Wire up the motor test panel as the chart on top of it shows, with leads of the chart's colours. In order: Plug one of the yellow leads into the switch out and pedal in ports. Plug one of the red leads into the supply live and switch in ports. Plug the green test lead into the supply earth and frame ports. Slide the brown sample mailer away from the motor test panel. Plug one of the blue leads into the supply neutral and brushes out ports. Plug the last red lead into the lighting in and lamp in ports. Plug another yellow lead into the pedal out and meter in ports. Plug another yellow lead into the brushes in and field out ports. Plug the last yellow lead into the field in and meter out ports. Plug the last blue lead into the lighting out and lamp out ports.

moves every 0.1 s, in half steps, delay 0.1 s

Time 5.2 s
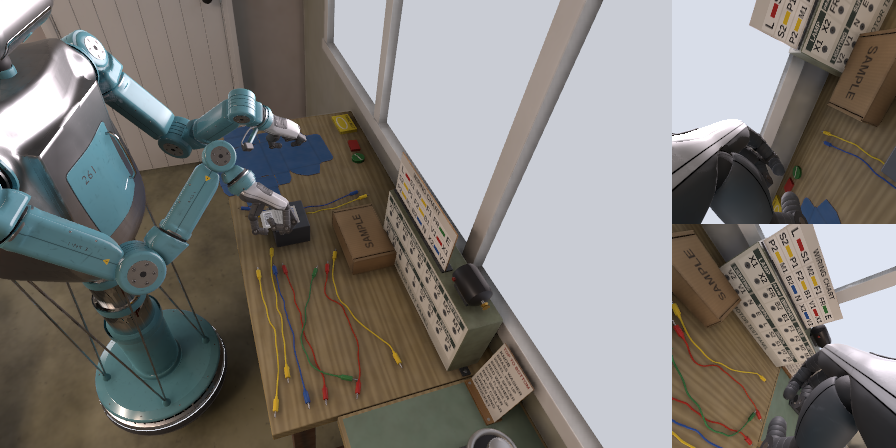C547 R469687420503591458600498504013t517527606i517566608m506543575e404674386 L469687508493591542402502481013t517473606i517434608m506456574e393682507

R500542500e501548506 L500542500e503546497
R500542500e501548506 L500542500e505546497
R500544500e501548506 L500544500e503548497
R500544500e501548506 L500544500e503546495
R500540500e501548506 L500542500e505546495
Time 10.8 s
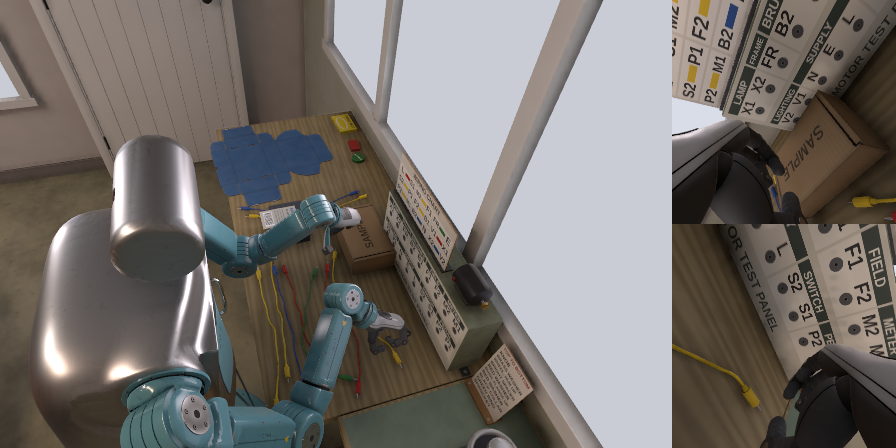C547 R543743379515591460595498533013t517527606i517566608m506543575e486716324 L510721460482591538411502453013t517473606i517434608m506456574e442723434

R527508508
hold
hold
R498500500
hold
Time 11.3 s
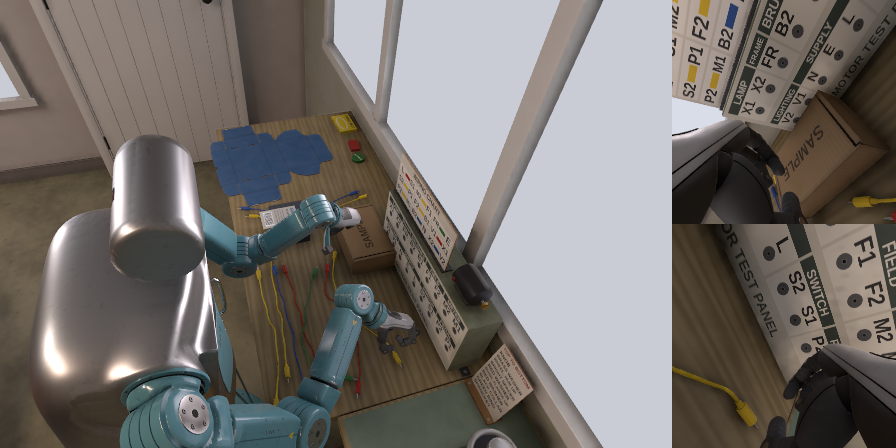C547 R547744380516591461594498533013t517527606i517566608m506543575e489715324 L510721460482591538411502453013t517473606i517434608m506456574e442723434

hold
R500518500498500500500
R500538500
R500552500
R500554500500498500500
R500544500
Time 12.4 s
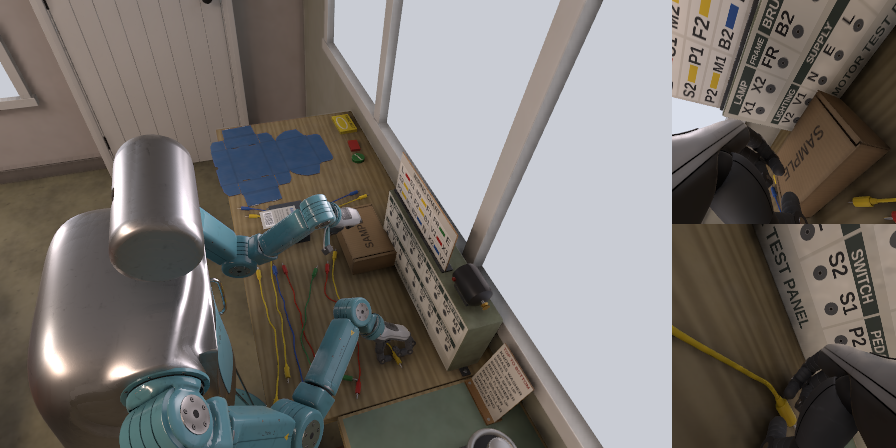C547 R547758380516590460594498534013t517527606i517566607m506543575e486717324 L510721460482591538411502454013t517473606i517434608m506456574e442723434

Rt501503500i500498500
R500508500t501505501i501496501
R502512500500500502500
R500512498t501503500i501496500
Rt501502500i500495500
Rt501502500
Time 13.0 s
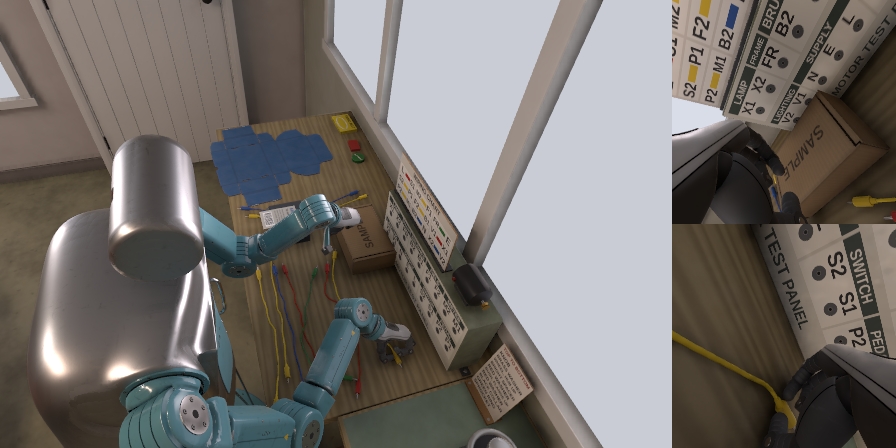C547 R547758380516591461594498534006t517532606i518562607m506543575e486717324 L510721460482591538411502453013t517473606i517434608m506456574e442723434

Rt501502501i500496501
Rt501503500i500496501
hold
Rt501498500i500501500
R497512497t501504498i501496498m500500498
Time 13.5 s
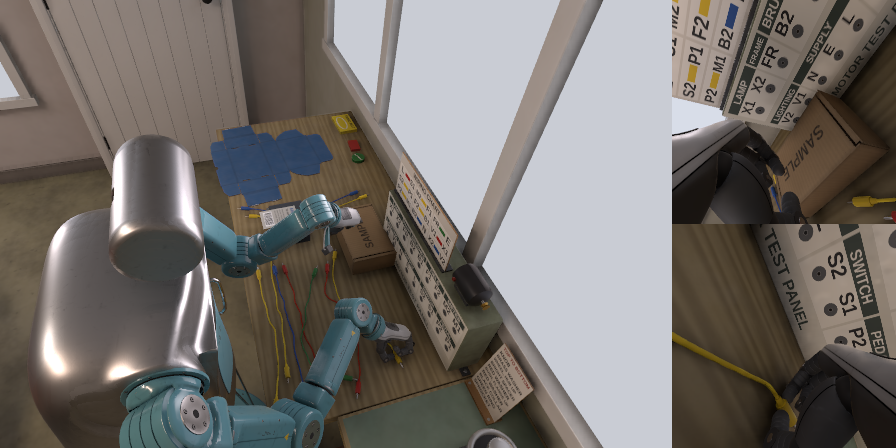C547 R547758380516591461594498534002t517534606i518559607m506543575e486717324 L510721460482591538411502453013t517473606i517434608m506456574e442723434

R497508497t502510495i502490495m500500497 L501502498
R500494492t502512495i502488495m500500497 L505512486
R504482483500500500500t502510495i502489495m500500497 L511526470
R518476458500498498500t501509496i502490496m500500497 L515540453
R530482433t500505498i501494498m500500497e516502442 L518550442
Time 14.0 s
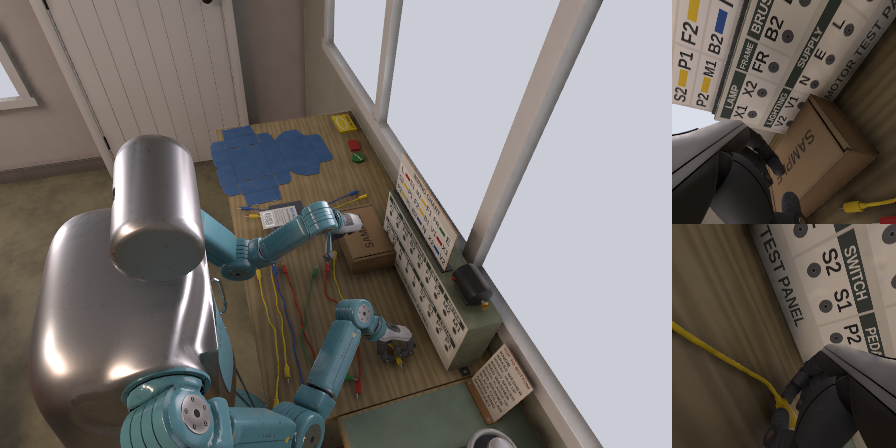C547 R549755376516591461594498534000t518535605i519558607m506543570e486717320 L512726454482591538412502453013t517473606i517434608m506456574e441724431

R537488418t499503499i500496498m500500497e518500432 L521558435
R539490416500498500500m500500497 L521560435
R537492418m500500497 L520562439e493506473
R534492421498498500500i501496498m500500497 L517558446e497502495
R529494437 L513550460e498500500
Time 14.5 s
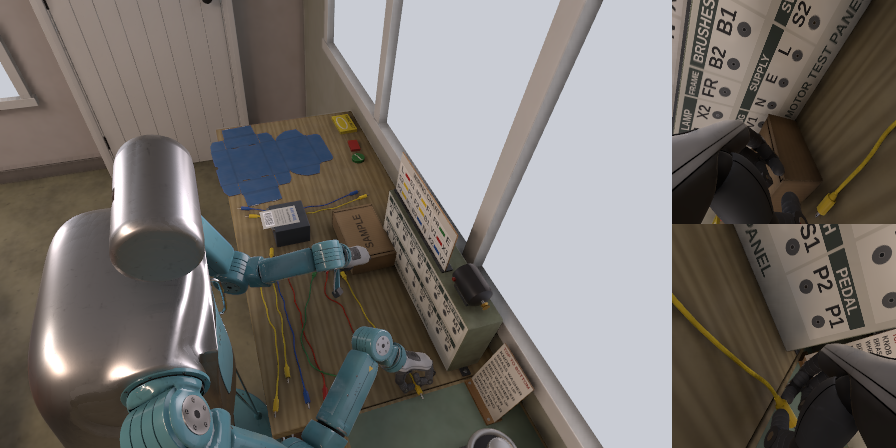C547 R559752353517590461593498536001t517535606i518558607m506544565e490717302 L517743437481590539412502453013t517473606i517434608m506456574e439725423

R522494455m500501498 L508536473
R511498477 L505520486
hold
R500500500 L500502500
hold
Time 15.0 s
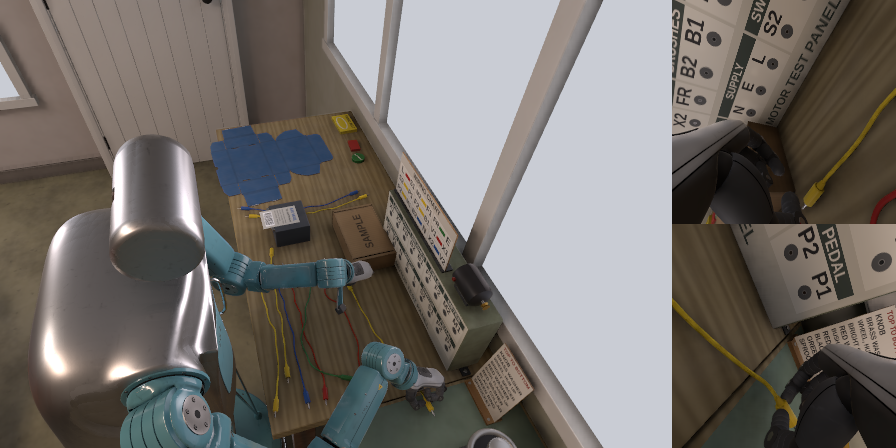C547 R562752348517590461593498536002t517535606i519558607m506544563e491716298 L518747435482591538412502453013t517473606i517434608m506456574e439725422

L498504500
L495526503500506500500e485506516
L493548506500510500500e477506539
L495554505e482502544
L499544502e492498535
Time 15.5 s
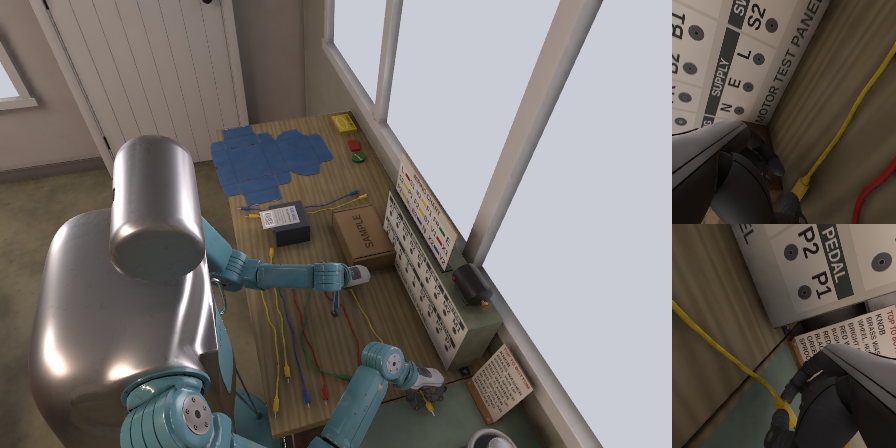C547 R562752348517590461593498536002t517535606i519558607m506544563e491716298 L517755435483590539410502457013t517473606i517434608m506456574e435726428

L500526500e497498519
hold
L498504499498500500500
hold
Lt501497500i500503500
L500506500t501495500i501505500
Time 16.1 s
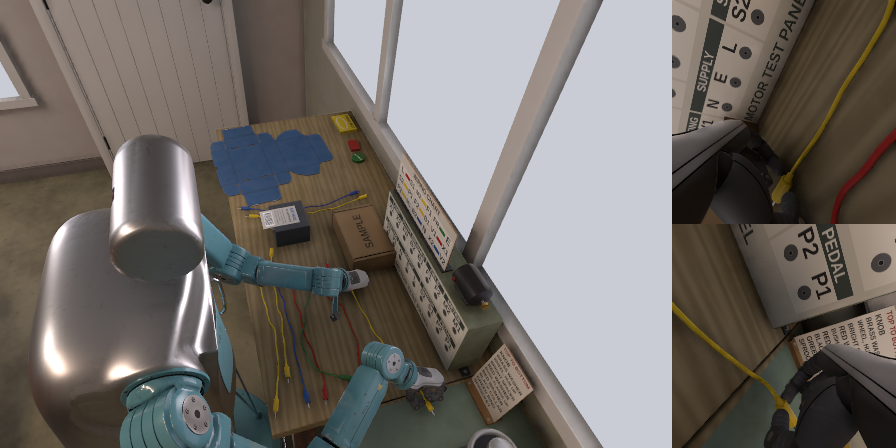C547 R562752348517590461593498536002t517535606i519558607m506544563e491716298 L517758435484591539410502457013t517472606i517434608m506456574e435726431

L500510500e502498510
Li501505500
Li500504501
Lt501498501i500504501
Lt501498501i500504501
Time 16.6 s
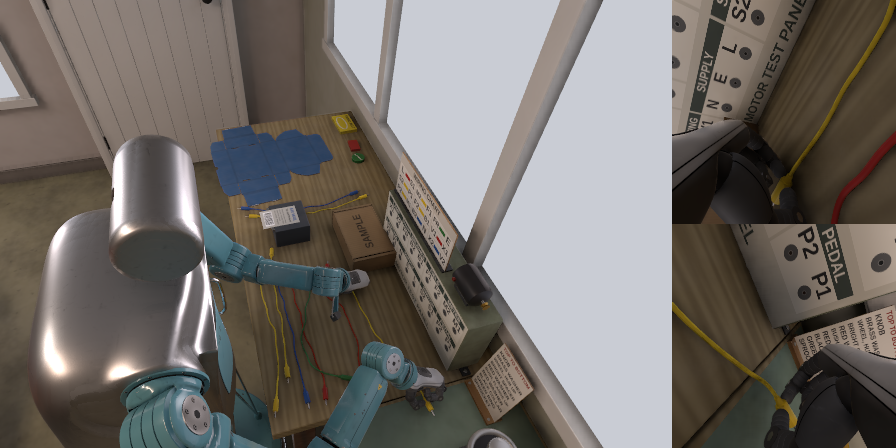C547 R561752348517590461593498536002t517535606i519558607m506544563e491716298 L518758435484591539410502457005t517467606i518440607m506456574e436725432

Lt501497501i501504501
Lt500500501i500502501
Lt501496498i501504498m500500499
Lt502490494i502510494m500500497
R498500500 L496506501t503486492i503513492
